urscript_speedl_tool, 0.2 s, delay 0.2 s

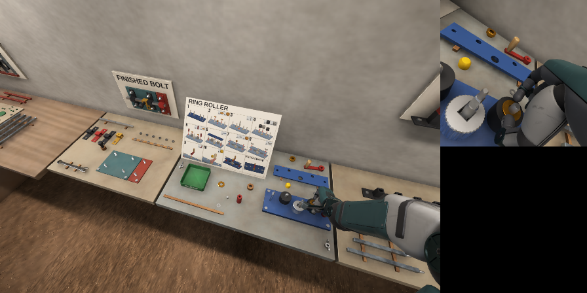R 365 720 328, -7 99 10, 49 -5 87, 15, tips 17 26 107, 17 66 108, 7 45 64. Base. Head 66 49. Camera 773, 0 76 66, 100 0 0

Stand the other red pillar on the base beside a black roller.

speedl(in_tool([0.000, 0.000, 0.000, 0.00, 0.00, 0.00]), a=5)
rq_move(197)
set_thumb([0.000, 0.000, 0.000])
set_index([0.000, 0.000, 0.000])
set_middle([0.000, 0.000, 0.030])
set_base([0.000, 0.000, 0.00])
set_head([0.00, 0.00])
